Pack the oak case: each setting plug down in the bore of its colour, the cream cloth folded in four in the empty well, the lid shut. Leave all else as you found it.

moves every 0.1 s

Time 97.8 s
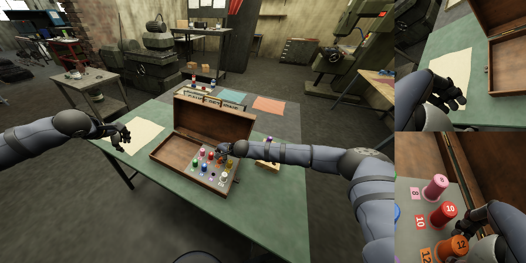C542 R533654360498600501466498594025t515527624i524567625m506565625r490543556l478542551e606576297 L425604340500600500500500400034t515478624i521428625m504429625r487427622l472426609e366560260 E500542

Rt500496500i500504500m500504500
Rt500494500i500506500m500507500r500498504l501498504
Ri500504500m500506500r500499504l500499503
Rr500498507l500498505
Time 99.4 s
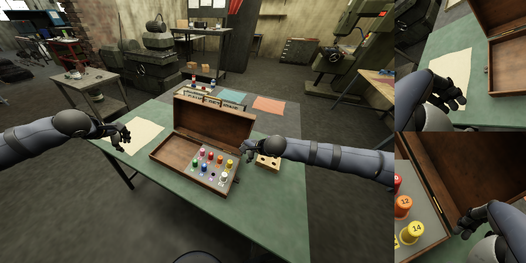C542 R560635349499600501491499600039t515519624i524573625m507574625r490540566l478539560e627564276 L425604340500600500500500400034t515478624i521428625m504429625r487427622l472426609e366560260 E500542

R551501494499515499500
R551501505499513499500
R548500519499509499500
R543500530500504500500
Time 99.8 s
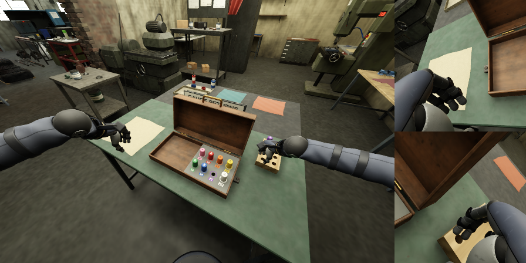C542 R585635350500600500512500599039t515519624i524573625m507574625r490540566l478539560e632563267 L425604340500600500500500400034t515478624i521428625m504429625r487427622l472426609e366560260 E500542

R536500539500502500500e495497511
R531500544e490496521
R528499546
R528499546501501499500
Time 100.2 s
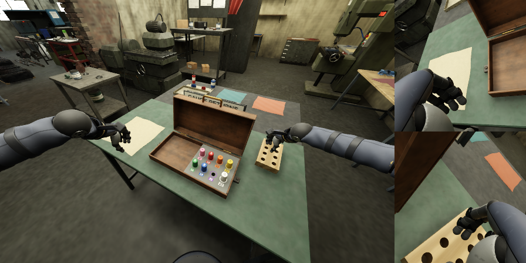C542 R600635369499600499514501599039t515519624i524573625m507574625r490540566l478539560e628562274 L425604340500600500500500400034t515478624i521428625m504429625r487427622l472426609e366560260 E500542

R527500546501502499500
R527501546
R526502544500501500500
R524503541
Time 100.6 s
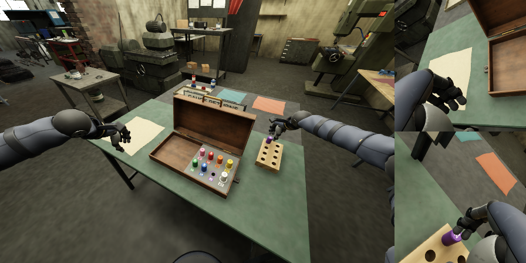C542 R612635389499600499516501599039t515519624i524573625m507574625r490540566l478539560e618566288 L425604340500600500500500400034t515478624i521428625m504429625r487427622l472426609e366560260 E500542

R518514532501501499500
R512527521
R506525511
hold
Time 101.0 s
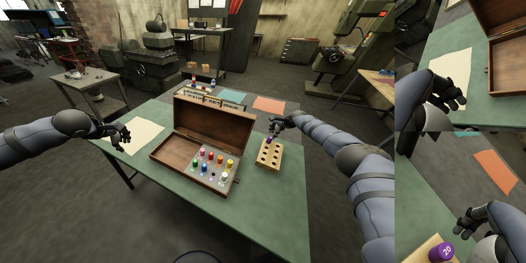C542 R618643399500600500517500598039t515519624i524573625m507574625r490540566l478539560e604574298 L425604340500600500500500400034t515478624i521428625m504429625r487427622l472426609e366560259 E500542

R500503500
R500501499500500500500
hold
hold
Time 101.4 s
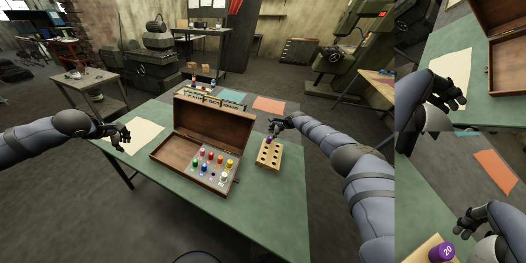C542 R618644399500600500517500598039t515519624i524573625m507574625r490540566l478539560e603575299 L425604340500600500500500400034t515478624i521428625m504429625r487427622l472426609e366560260 E500542

hold
hold
R499509500
R499519499
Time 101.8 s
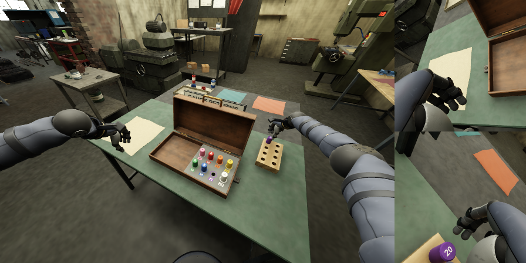C542 R618645399500600500517500598039t515519624i524573625m507574625r490540566l478539560e602576299 L425604340500600500500500400034t515478624i521428625m504429625r487427622l472426609e366560260 E500542

R500522500
R500519501
R500511500
hold
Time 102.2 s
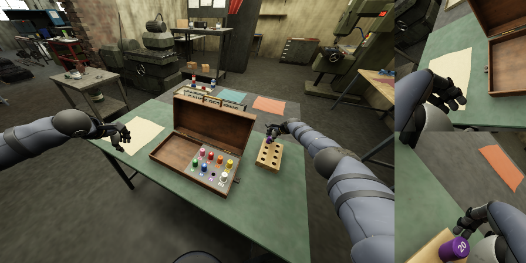C542 R618653399500600500517500599039t515519624i524573625m507574625r490540566l478539560e597581301 L425604340500600500500500400034t515478624i521428625m504429625r487427622l472426609e366560259 E500542

hold
Rt500504500i500496500m500496500
Rt500505500i500495500m500495500
Ri500495500m500495500
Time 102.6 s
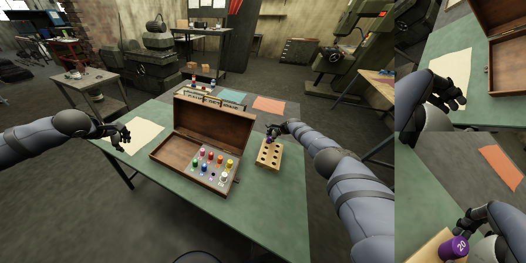C542 R618653399500600500517500598033t515523624i524570625m507571625r490540566l478539560e597581301 L425604340500600500500500400034t515478624i521428625m504429625r487427622l472426609e366560260 E500542

Rt500504500i500495500m500495500
Rt500504500i500495500m500495500
R500500500t500504500i500495500m500495500
Rt499500500i500499500m500499500
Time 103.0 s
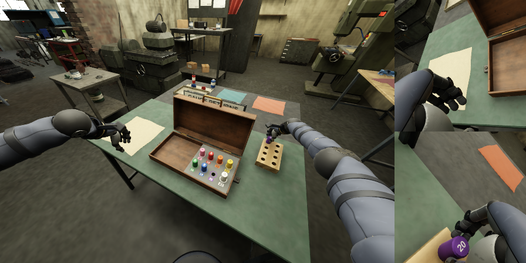C542 R618653399500600500517500598025t515525625i524565626m507565626r490540566l478539560e596581301 L425604340500600500500500400034t515478624i521428625m504429625r487427622l472426609e366560260 E500542

Rt500508498i499496499m500497499r500500499l501501499
Rt501516496i499493498m499494497r500500497l501500497
Rt502521494i498491497m499491496l501500497
R500497500t502519494r500500497l501500497
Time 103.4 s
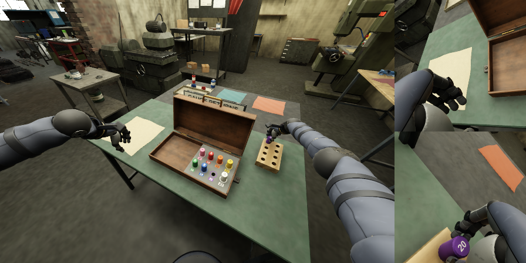C542 R618653399500600500517500598022t515527624i524564625m506565625r490540563l479539557e596581301 L425604340500600500500500400034t515478624i521428625m504429625r487427622l472426609e366560260 E500542

R500482500t502520494i498489497m500490497r500500497l501501497
R500465500e525474492
R499454495r499500497l500500498
R494453489l500500498
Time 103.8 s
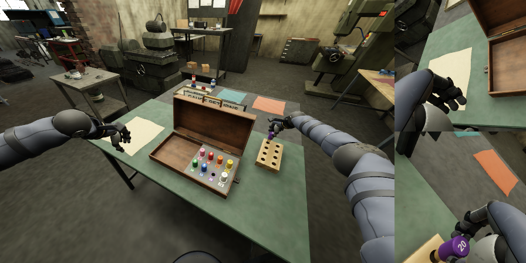C542 R618644399500600500517500599022t515528624i523564626m506564625r491540560l480540554e606572297 L425605340500600500500500400034t515478624i521428625m504429625r487427622l472426609e366560259 E500542

R488464478r500501497l500500498
R481477468
R476488461r500501498l500501499
R474495457
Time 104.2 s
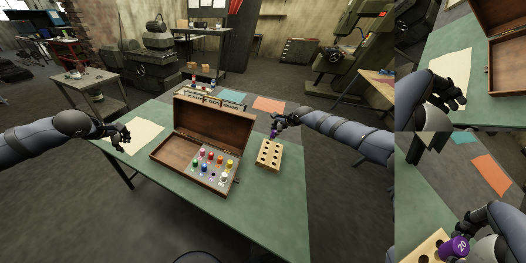C542 R610630386500600501517499598022t515528624i524564626m506564625r490541557l479540552e621562285 L425605340500600500500500400034t515478624i521428625m504429625r487427622l472426609e366560260 E500542

R473499455e522491471
R472500456r500501499l500501499
R472500456
R472499456
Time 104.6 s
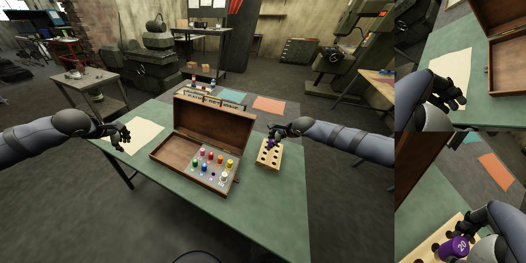C542 R598629366500600501517499598022t515528624i524564626m506564625r490542556l478541551e629559272 L425604340500600500500500400034t515478624i521428625m504429625r487427622l472426609e366560260 E500542

R471500457
R468500459
R463500464
R459500470e496500507
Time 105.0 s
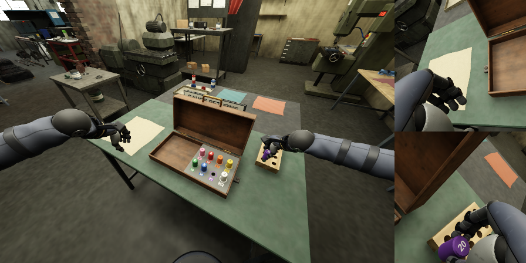C542 R584629348500600501517499598022t515528624i524564626m506564625r490542556l478542551e632560265 L425604340500600500500500400034t515478624i521428625m504429625r487427622l472426609e366560260 E500542

R454500478e491501518
R451500485e485503528
R449501491e480504535
R448500497e474505540
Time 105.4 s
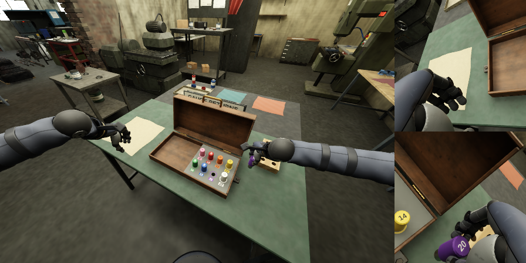C542 R563630341500600500517500598022t515528624i524564626m506564625r490542556l478542551e627562276 L425605340500600500500500400034t515478624i521428625m504429625r487427622l472426609e366560260 E500542

R448499500e470505541
R448499501e466505540
R448499501e461504539
R449501501
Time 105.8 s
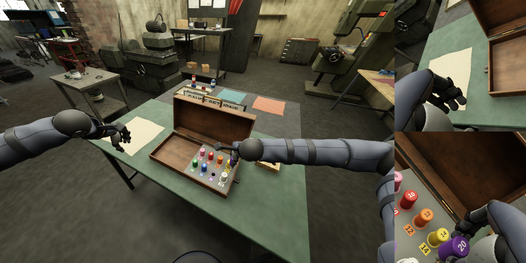C542 R540630341500600500517500599022t515528624i524564626m506564625r490542556l478542551e612564294 L425604340500600500500500400034t515478624i521428625m504429625r487427622l472426609e366560260 E500542

R453510501
R459522500
R474531500e472518514
R490534500
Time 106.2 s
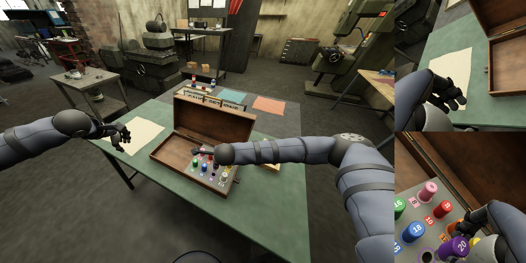C542 R523638341500600500517500598022t515528624i524564626m506564625r490542556l478542551e597571304 L425605340500600500500500400034t515478624i521428625m504429625r487427622l472426609e367560259 E500542

R498524500
R501509499
hold
hold
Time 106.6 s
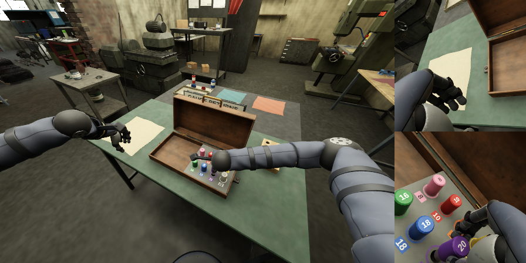C542 R522645341500600500517500599022t515528624i524564626m506564625r490542556l478542551e595574304 L425605340500600500500500400034t515478624i521428625m504429625r487427622l472426609e366560260 E500542

R499501499502500500500
R498503498503500500500
R499505498
R501506499
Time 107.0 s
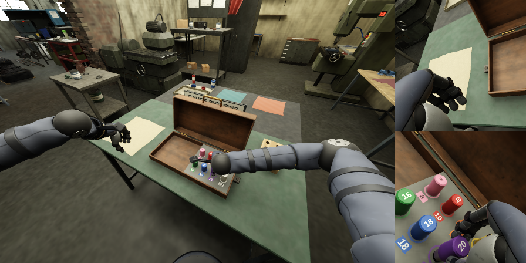C542 R522646341500600502517498598022t515528624i524564626m506564625r490542556l478542551e595576304 L425605340500600500500500400034t515478624i521428625m504429625r487427622l472426609e366560260 E500542

R501506500
R500505500
R500503500
hold
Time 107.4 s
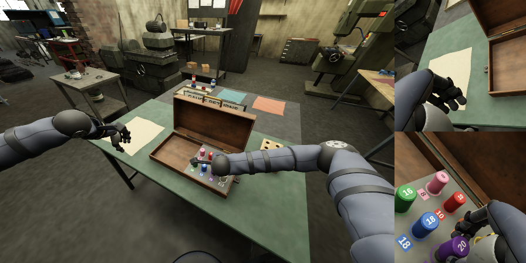C542 R522649341500600502517498598022t515528624i524564626m506564625r490542556l478542551e595577303 L425605340500600500500500400034t515478624i521428625m504429625r487427622l472426609e366560260 E500542

hold
hold
R500504499
R500510499
